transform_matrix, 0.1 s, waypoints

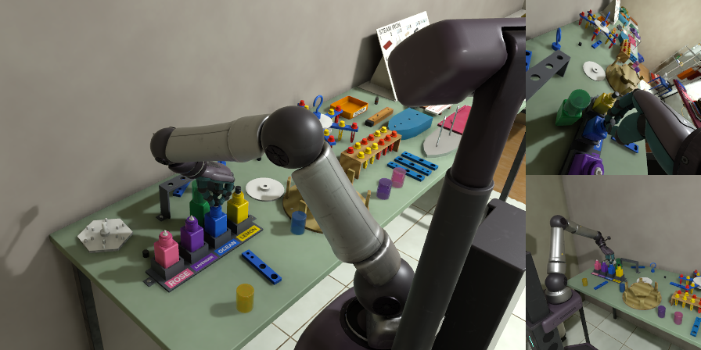R 533 -10 135, -2 -5 -100, -15 -99 5, 3, tips 14 37 123, 25 52 125, 4 57 125, -10 43 56, -22 42 51. Base. Camera -188 667 880, 53 -63 -56, -74 -67 5
matrix: 0.989 -0.148 -0.023 0.533 -0.149 -0.988 -0.051 -0.010 -0.015 0.054 -0.998 0.135; gripper: 0.003; thumb: 0.014 0.037 0.123; index: 0.025 0.052 0.125; middle: 0.004 0.057 0.125; ring: -0.010 0.043 0.056; little: -0.022 0.042 0.051
base: 0.000 0.000 0.000

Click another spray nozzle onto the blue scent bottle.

matrix: 0.988 -0.149 -0.029 0.533 -0.150 -0.987 -0.049 -0.010 -0.022 0.053 -0.998 0.135; gripper: 0.010; thumb: 0.014 0.032 0.124; index: 0.025 0.057 0.125; middle: 0.004 0.062 0.125; ring: -0.010 0.043 0.055
